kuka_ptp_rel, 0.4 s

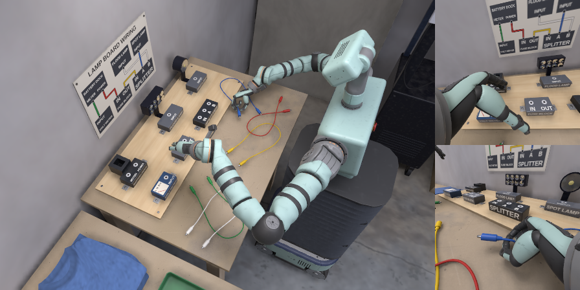R joints 43 48 -42 112 74 -51 69, 478 -46 899, -19 67 -72, 96 28 0, 0, tips 15 35 90, 16 41 91, 5 38 52. L joints 35 95 -15 116 95 -61 94, 518 332 1080, 23 -52 -82, -91 -41 0, 81, tips 13 10 103, 18 -89 104, 3 -89 105. Torso joints 231. Base. Camera 91 931 2120, 26 -51 -82, -89 -45 0

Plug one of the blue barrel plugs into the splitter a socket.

R: PTP_REL {A1 -1.20, A2 -0.12, A3 -0.36, A4 -1.35, A5 0.22, A6 1.83, A7 -2.67}
L: PTP_REL {A1 0.05, A2 -0.02, A3 -0.03, A4 0.01, A5 -0.02, A6 -0.04, A7 0.04}
